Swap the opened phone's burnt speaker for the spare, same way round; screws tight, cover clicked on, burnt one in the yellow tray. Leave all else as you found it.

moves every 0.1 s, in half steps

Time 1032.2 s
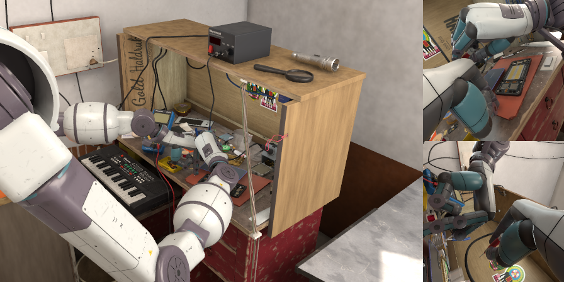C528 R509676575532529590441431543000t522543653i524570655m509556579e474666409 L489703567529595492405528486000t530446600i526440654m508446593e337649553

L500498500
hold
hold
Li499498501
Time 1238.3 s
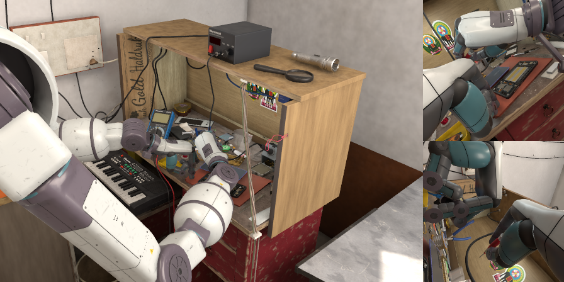C528 R509676575532529590441432543000t521543653i524569655m509556579e475665409 L486702560533594502414531459000t530445600i526441653m508446593e331662535

L500506500
L498504501
L499502503
L499500503
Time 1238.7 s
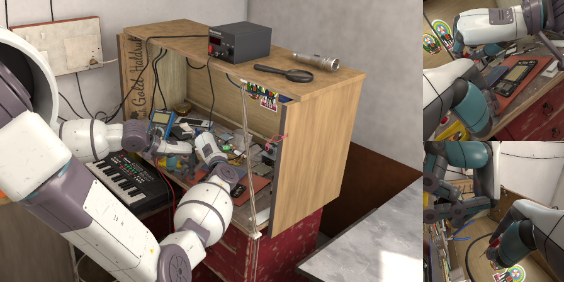C528 R509676575532529590441431543000t521543653i524569655m509556579e475665409 L486703560533594502414531459000t530445600i526441653m508446593e331662535

L499500503
hold
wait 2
L499500503
hold
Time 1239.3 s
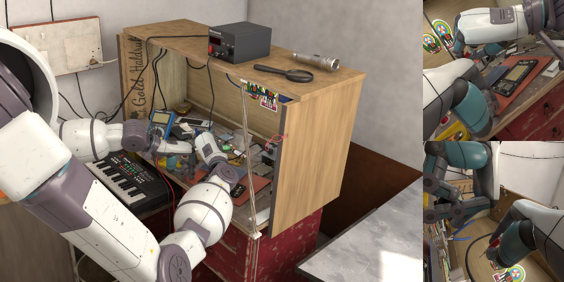C528 R509676575532529590441431543000t521543653i524569655m509556579e475665409 L485703560533594502414531459000t530445600i526441653m508446593e331662536

hold
hold
hold
hold
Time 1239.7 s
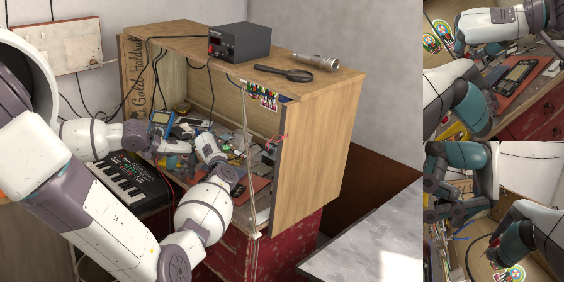C528 R509676575532529590441431543000t521543653i524569655m509556579e475665409 L485703560533594502414531459000t530445600i526441653m508446593e331662536

hold
hold
hold
L501498502
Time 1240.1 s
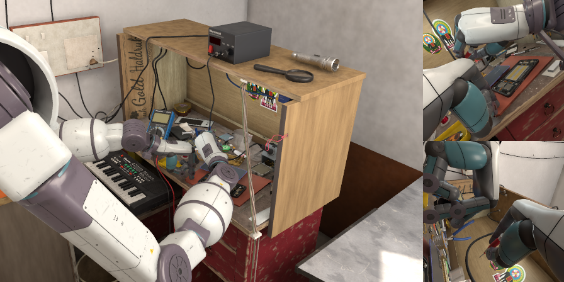C528 R509676575532529590441431543000t521543653i524569655m509556579e475665409 L485703560533594502414531459000t530445600i526441653m508446593e331662536

L499498503
hold
hold
hold
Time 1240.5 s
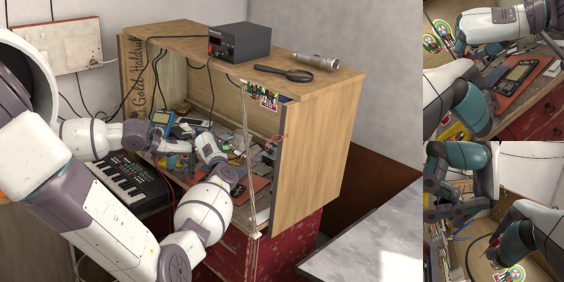C528 R509676575532529590441431543000t521543653i524569655m509556579e475665409 L485703561533594502414531459000t530445600i526441653m508446593e331661536

hold
hold
hold
hold
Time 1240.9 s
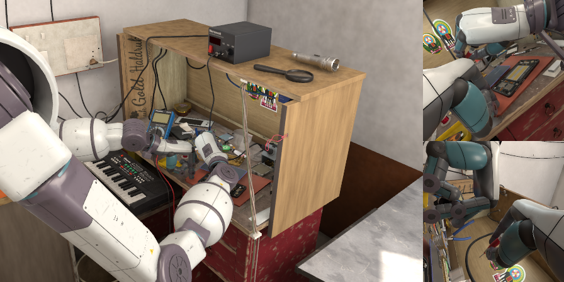C528 R509676575532529590441431543000t521543653i524569655m509556579e475665409 L485703561533594502414531459000t530445600i526441653m508446593e331661536

hold
L499500503
hold
hold
hold
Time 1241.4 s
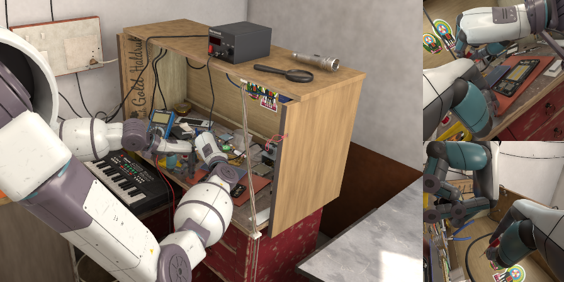C528 R509676575532529590441431543000t521543653i524569655m509556579e475665409 L485703561533594502414531459000t530445600i526441653m508446593e331661536

hold
hold
hold
L499500503
hold
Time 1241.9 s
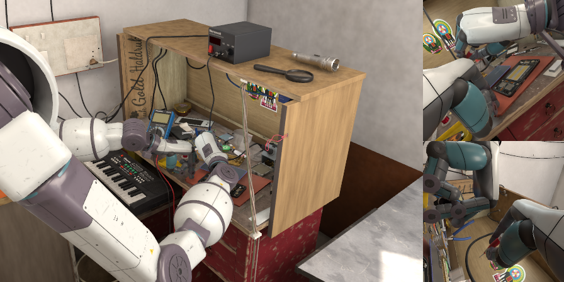C528 R509676575532529590441431543000t521543653i524569655m509556579e475665409 L485703561533594502414531459000t530445600i526441653m508446593e331661536

hold
hold
hold
hold
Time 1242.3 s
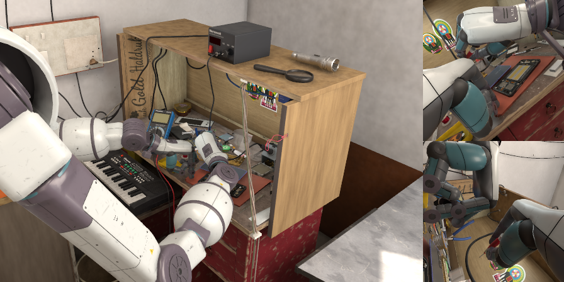C528 R509676575532529590441431543000t521543653i524569655m509556579e475665409 L485703562533594502414531459000t530445600i526441653m508446593e331661536

hold
hold
hold
hold
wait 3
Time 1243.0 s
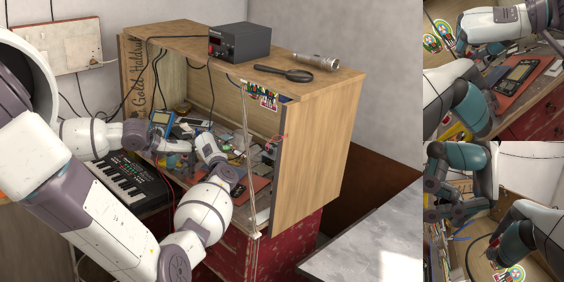C528 R509676575532529590441431543000t521543653i524569655m509556579e475665409 L485703562533594502414531459000t530445600i526441653m508446593e331661536

hold
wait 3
L499500503
hold
hold
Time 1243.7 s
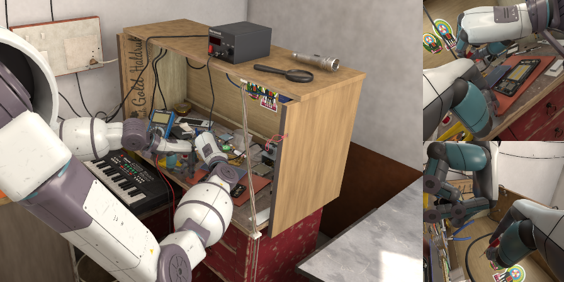C528 R509676575532529590441431543000t521543653i524569655m509556579e475665409 L485703562533594502414531459000t530445600i526441653m508446593e331661537

hold
hold
hold
hold
hold
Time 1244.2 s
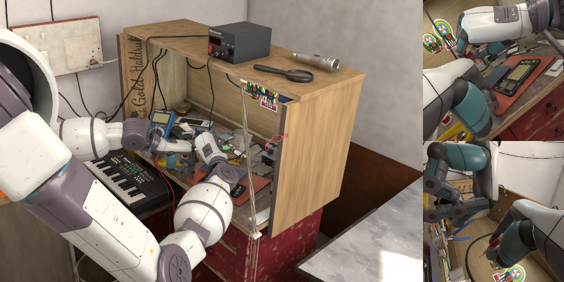C528 R509676575532529590441431543000t521543653i524569655m509556579e475665409 L485703562533594502414531459000t530445600i526441653m508446593e331661537

hold
hold
hold
hold
hold
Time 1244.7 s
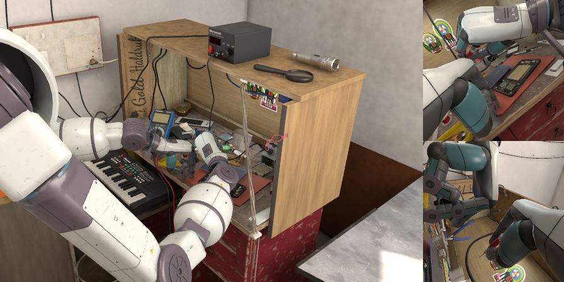C528 R509676575532529590441431543000t521543653i524569655m509556579e475665409 L485703562533594502414531459000t530445600i526441653m508446593e331661537

Li500501500
hold
Li500500499
hold
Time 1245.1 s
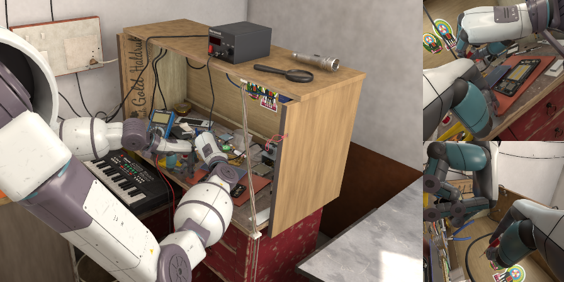C528 R509676575532529590441431543000t521543653i524569655m509556579e475665409 L485703562533594502414531459000t530446600i526441653m508446593e331661537

hold
Li500499500
Li500498501
hold
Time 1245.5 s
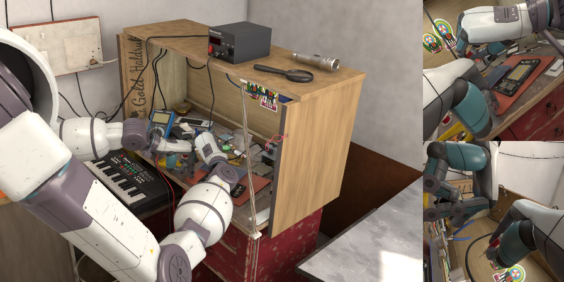C528 R509676575532529590441431543000t521543653i524569655m509556579e475665409 L485703562533594502414531459000t530446600i526441653m508446593e331661537

Li500499500
hold
hold
hold
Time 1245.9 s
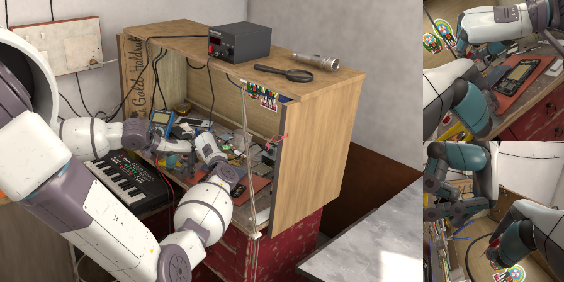C528 R509676575532529590441431543000t521543653i524569655m509556579e475665409 L485703562533594502414531459000t530446600i526441653m508446593e331661537

hold
hold
L498498501
hold
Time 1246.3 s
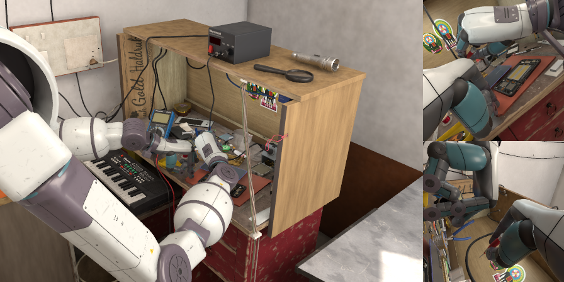C528 R509676575532529590441431543000t521543653i524569655m509556579e475665409 L485703562533594502414531459000t530446600i526441653m508446593e331661537

hold
hold
hold
hold
